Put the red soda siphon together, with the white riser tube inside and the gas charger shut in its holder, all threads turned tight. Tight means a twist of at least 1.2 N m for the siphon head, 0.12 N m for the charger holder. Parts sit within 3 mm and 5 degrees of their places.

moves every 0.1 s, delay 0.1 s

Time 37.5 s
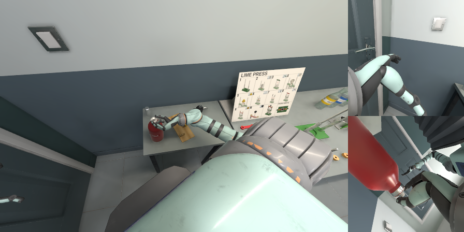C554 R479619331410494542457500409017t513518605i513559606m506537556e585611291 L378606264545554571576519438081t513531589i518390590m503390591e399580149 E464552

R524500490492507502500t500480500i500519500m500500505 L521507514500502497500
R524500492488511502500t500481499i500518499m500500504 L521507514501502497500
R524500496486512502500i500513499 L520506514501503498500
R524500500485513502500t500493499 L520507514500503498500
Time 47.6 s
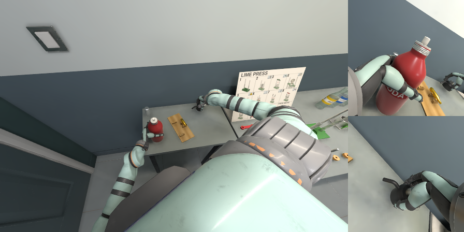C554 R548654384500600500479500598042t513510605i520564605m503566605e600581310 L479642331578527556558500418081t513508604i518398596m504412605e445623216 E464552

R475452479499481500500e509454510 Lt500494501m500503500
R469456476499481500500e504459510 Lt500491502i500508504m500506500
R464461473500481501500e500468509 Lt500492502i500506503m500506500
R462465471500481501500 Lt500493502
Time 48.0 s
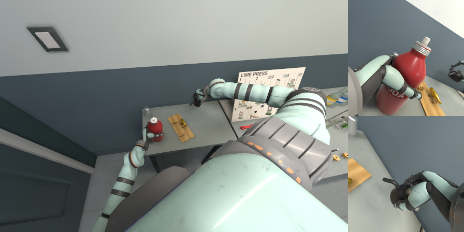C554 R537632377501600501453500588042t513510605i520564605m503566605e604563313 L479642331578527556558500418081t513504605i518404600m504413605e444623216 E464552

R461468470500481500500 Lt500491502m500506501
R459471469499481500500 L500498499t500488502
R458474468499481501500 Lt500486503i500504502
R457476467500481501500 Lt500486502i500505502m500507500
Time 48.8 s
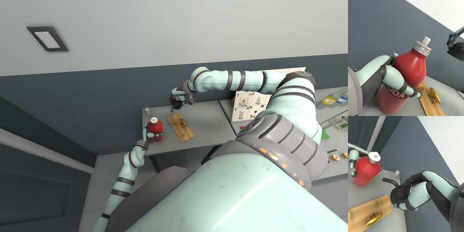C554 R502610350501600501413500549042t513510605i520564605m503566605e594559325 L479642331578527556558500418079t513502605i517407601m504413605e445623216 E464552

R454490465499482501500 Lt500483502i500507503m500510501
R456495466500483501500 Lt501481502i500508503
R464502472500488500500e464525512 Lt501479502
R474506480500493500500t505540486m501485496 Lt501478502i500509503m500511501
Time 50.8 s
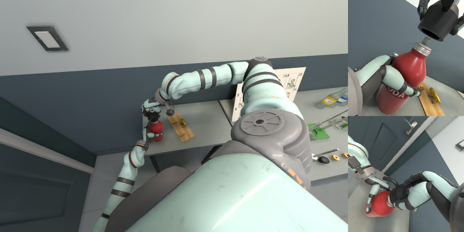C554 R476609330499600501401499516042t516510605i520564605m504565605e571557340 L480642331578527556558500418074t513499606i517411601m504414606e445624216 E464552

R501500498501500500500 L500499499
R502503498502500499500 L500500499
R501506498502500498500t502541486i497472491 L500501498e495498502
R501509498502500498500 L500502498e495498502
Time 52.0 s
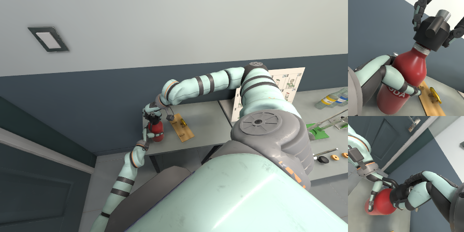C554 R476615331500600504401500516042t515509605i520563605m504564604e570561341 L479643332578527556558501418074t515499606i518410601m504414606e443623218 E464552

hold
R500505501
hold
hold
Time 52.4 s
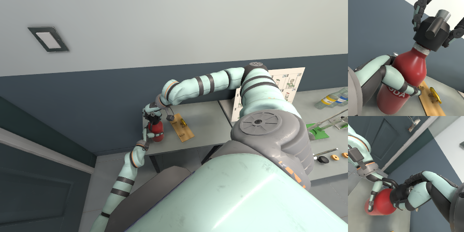C554 R476615331500600504401499516042t515509604i520563605m504564604e570561341 L479643332578527556558501418074t515499606i518409601m504414606e443623218 E464552

R501504501
hold
R501503501
R502504502
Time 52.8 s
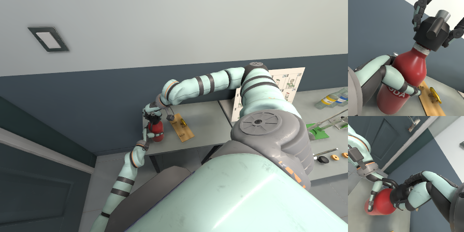C554 R476615331500600504401499516042t514509604i520563605m504564604e571561341 L479643332578527556558501418074t515499606i518409601m504414606e444623218 E464552

hold
Lt496463497i500515504m500521500
hold
R501505501
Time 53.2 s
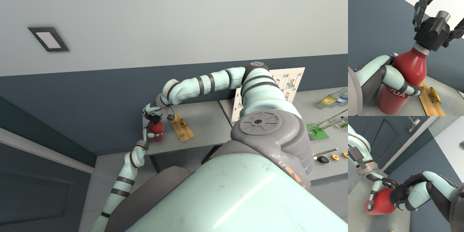C554 R477615331500600504401499516042t514510604i520563605m504565604e571561341 L480643332578527556558501418074t515499606i519409601m505414606e444623218 E464552

hold
R500505500
hold
hold
Ri497472490m501488498 Li499514503
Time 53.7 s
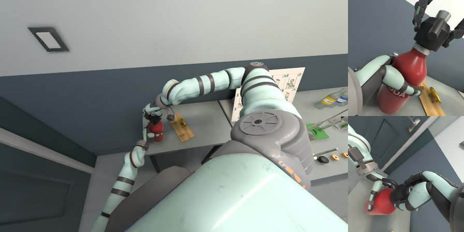C554 R476615331500600504401499516042t514509604i520563605m504564604e571561341 L479643332578527556558501418074t515499606i519410601m505414606e444623218 E464552

R500504501
hold
R500504501
R499504501
hold
R500505501
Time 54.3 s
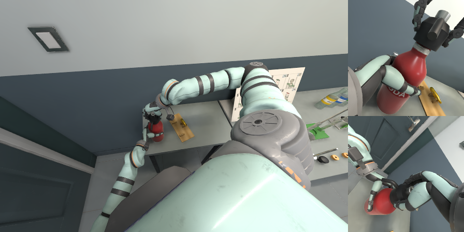C554 R476615331500600504401500516042t514509604i521563605m505564604e570561341 L479643332578527556558501418074t515498606i519410601m505414606e444623218 E464552

hold
Lt495463497
hold
hold
R501500499500500500500
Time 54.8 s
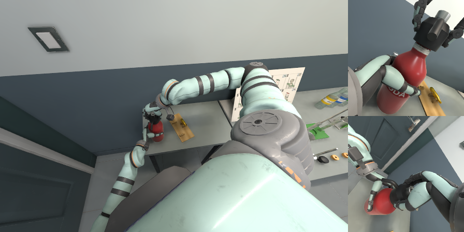C554 R476615331500600504401499516042t514509604i521563605m505564604e570561341 L479643332578527556558501418074t514498606i519410601m505414606e444623218 E464552

R501497498t503541486i496471490m501489499
R500495499
R499494499500500500500t505541486i497472490m501487497
hold
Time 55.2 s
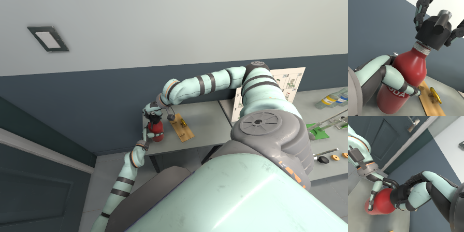C554 R477614331500600504401499516042t513510604i517564605m505565605e571560340 L479642332578527556558501419074t514499606i519410601m505414606e444623217 E464552

Li499512503m499522499
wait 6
R499498500
hold
R499500499501500500500
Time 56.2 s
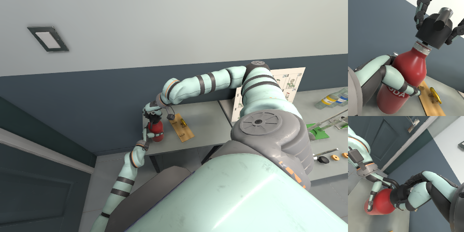C554 R477614331500600504401499516042t513510604i517564605m505565605e571560340 L479642332578527556558501418074t514498606i519410601m505414606e444623217 E464552

R499503499
R499504499
R499503499
R499502499
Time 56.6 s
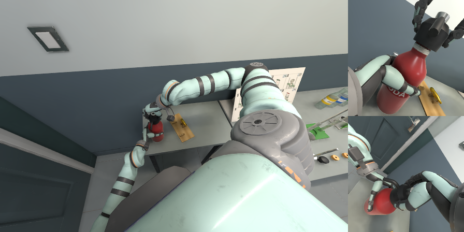C554 R476615331500600505401499516042t513510604i517564605m505565605e571561340 L479642332578527556558501418074t514498606i519410601m505414606e444623217 E464552

R499502499
R500502500
R500501500
R500500499
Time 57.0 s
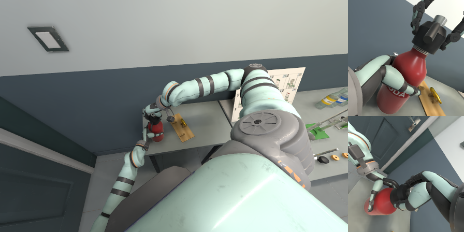C554 R476617331500600505401499516042t514510604i517564605m505565605e571562340 L480642332578527556558501418074t514498606i519410601m505414606e444623217 E464552

hold
Lt501463497i498520504m499517499
hold
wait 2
R500497498500497500500
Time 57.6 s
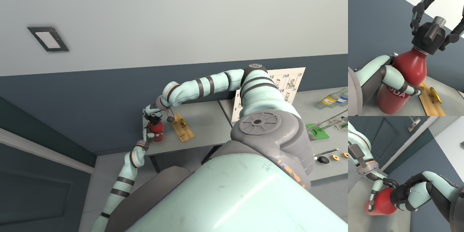C554 R476617331500600505401499516042t513510604i517564605m505565605e571562340 L480643332578527556558501418073t515498606i519411601m505414606e444623217 E464552

R501497498500485499500
R502498498500472499500 Lt498463497i499519504
R501498499500463500500
R501498499500458500500
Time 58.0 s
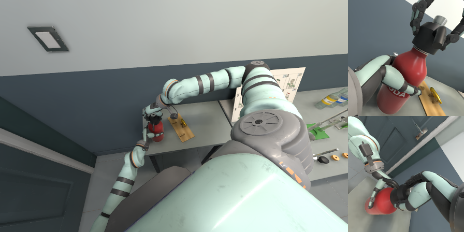C554 R477617330499600505400500494042t513510604i517564605m505565605e571559340 L480643332578527556558501418074t516498606i519411601m505414606e444623217 E464552

R502498500500453500500
R502498500500448500500
R501498499500445500500
R501498499500445500500
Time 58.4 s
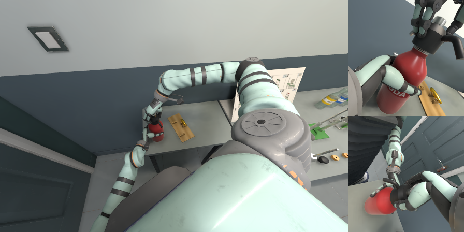C554 R478617331496600503427499431042t513510604i517564605m505565605e565559343 L480643332578527556558501418074t516498606i519411601m505414606e444623217 E464552

R501498500500450499500 Lt497463497
R500498500501457499500
R500499499501474500500
R500500499501493499500
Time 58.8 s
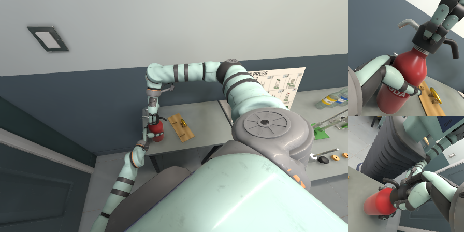C554 R478617331495600500486499401042t514510604i517564605m505565605e549561345 L480643332578527556558501418074t516499606i519411601m505414606e444623217 E464552

R500500498501511499500
R500499498500526500500i500473491m500487497
R500499497500539500500 Lt496463497
R499498497500548500500e536494494
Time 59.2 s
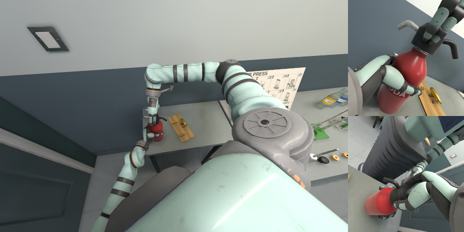C554 R478617331495600500481500402042t514510604i517563605m505565605e552562345 L480643331578527556558501418074t515498606i519411601m505414606e444623217 E464552

R498498497500544500500 L500502499499500500500
R498498498500533501500
R498498498500518501500
hold
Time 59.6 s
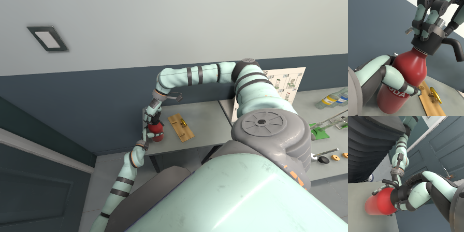C554 R477617330496600503428499431042t511510604i519563605m505566606e565559343 L479642332579527556558500418074t515499606i519411601m505414606e443623217 E464552

R499498499500501500500
hold
Rt506532492i498479494m500489497
R500498498t502511499i499493499m500496499
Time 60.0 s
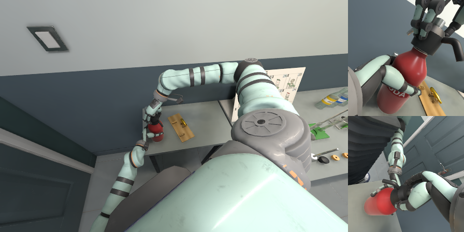C554 R477617330496600503424499435042t511510604i519563605m505566606e566559342 L479642332579527556558500418074t515499606i519411601m505414606e443623217 E464552

R500498498500501500500t500499500i500501500m500501500 Lt495463497i500519504
R500499498500500500500t500499500
R500499499t500499500i500502500m500502500
R499499501498500498500t501499500i500502500m500503500
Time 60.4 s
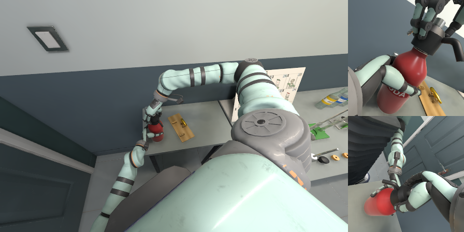C554 R477617330495600503424499435047t511506604i519564605m505567606e566559342 L479642332579527556558500418074t515499606i519411601m505414606e444623217 E464552

R498499502496500498500t501496500i500506500m500506500
R498497502492500504500t502493500i500510500m499510500
R500496500489500510500t501490500i499515500m499514500
R504496497488500513500t501488500i499517500m499517500
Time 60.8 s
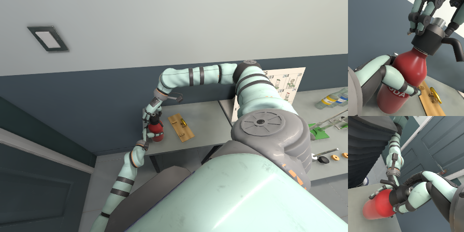C554 R477617331492600494425490435059t512502604i519572606m505575606e566560342 L480642332579527556558500418074t515499606i519411601m505414606e444623217 E464552

R506496494488500515500t501489499
R508496489488500515500i500509498m499507499
R508496482489499513500t500497499i500504499
R503497473493499507500
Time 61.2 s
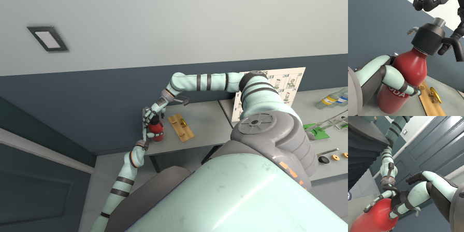C554 R478615328474594478429466439081t513490603i518587605m504589606e573567338 L479642332579527556558500418074t515499606i519411601m505414606e444623217 E464552

R496499467498500502500e504502497
R484499467e492502503
R473499471e479507508
R465499481t501503501e469510510
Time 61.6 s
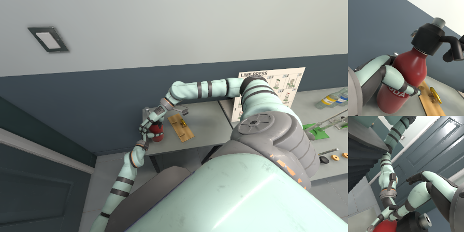C554 R475615314468591473432458440081t511487602i518589604m504589605e574570336 L479643332579527556558500418074t514499606i519411601m505414606e443623217 E464552

R460499493e464510510
R461499508t502505502e463508508 L501502499
R466499521e468507506
R476498531t500506502e476505503
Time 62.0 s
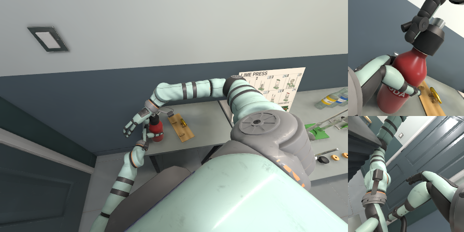C554 R459615314468591472432458440081t515487602i518589604m504589605e560574340 L479643332579527556558500418074t514498606i519411601m505414606e444623217 E464552

R488499538t498504501e485502502
R503499540t497502500e497499501
R517499536t496499499e508498500
R529499527t496497499e519496498
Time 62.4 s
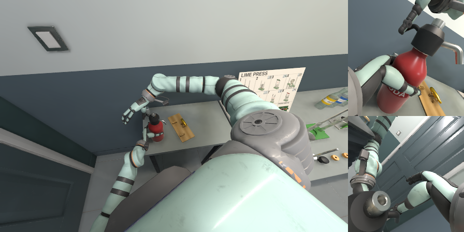C554 R457615330468591472432458440081t515495605i518589604m504589605e554575341 L480642332579527555558500418074t514498606i520411601m505414606e444623217 E464552

R537500517t497494498e528499494
R540500502500500500500e534502489
R539500488t500493497 Li498518504
R532500476t502494497
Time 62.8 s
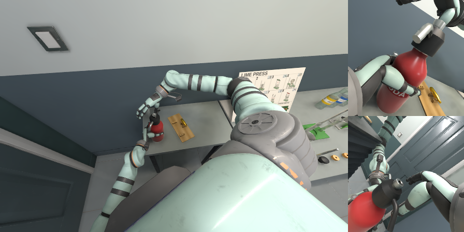C554 R472615334468591473432458440081t509494604i518589604m504589605e565575338 L480643332579527555557500418074t514499606i520411602m505414606e444623217 E464552

R522500466t504495498
R509500460
R496499459t507498500
R481499463t507502502 Lt498462497m499517500
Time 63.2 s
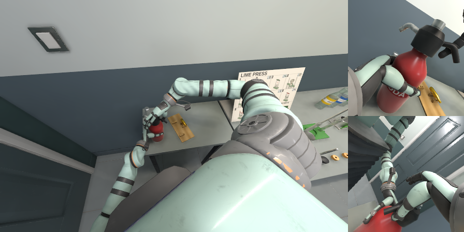C554 R479616321468591473432458440081t508489601i518589604m504589605e576573334 L479643332579528555558501418074t513499606i519411602m505414606e443623217 E464552

R470499470e477508508
R462499482t506505502e467509511
R459499494t506508502e462510510
R461498509e463508508
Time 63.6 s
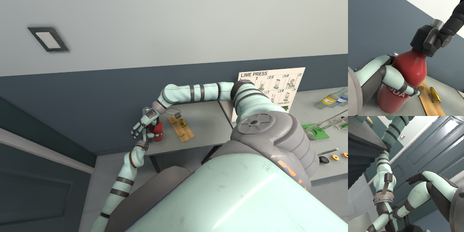C554 R466616311468591473432458440081t514489602i518589604m504589605e568576337 L479642332579527555558500418074t514499606i519410602m505414606e443623217 E464552

R466498521t501505501e467505506
R477498531
R490498537t496501500
R505499538t494499499
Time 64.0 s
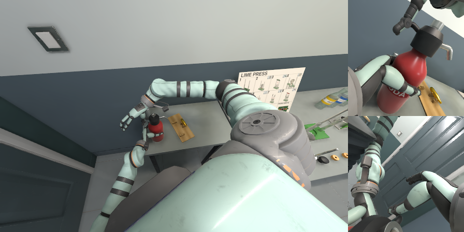C554 R455616322468591472432458440081t519495604i518589604m504589605e555579340 L480643332579527555558500418074t514499606i519410602m505414606e444623217 E464552

R519499535
R530499525t494498499
R537499513
R536499500t497498500
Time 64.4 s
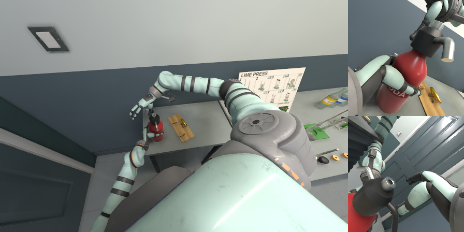C554 R464616335468591473432458441080t512497603i518589604m504589605e558578339 L480643332579527555557500418074t514499606i519410602m505414606e444623217 E464552

R530500491t500497500e528492494
R520500489
R511499490t504498500
R504499494
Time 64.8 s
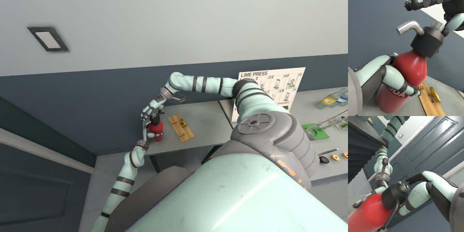C554 R475616333468591473432458440080t509497603i518589604m504589605e570575337 L480642332579528555557500418074t514499606i519410602m505413606e444623217 E464552

R501499497t506498499
hold
Rt506497499
R500499499t505501502i500498500m500498500
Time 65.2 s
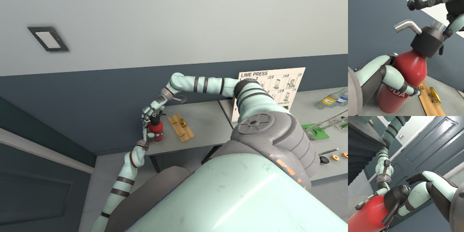C554 R476616332468591473432458440080t511497603i518589604m504589605e571574336 L480642332579528555557500418074t514499606i519410602m505414606e444623217 E464552

R496497502t502500502i500495501m500494500
R492493505t501500501i500494501
R491485505m500499500
R493477503t500505501i500496501m500500501
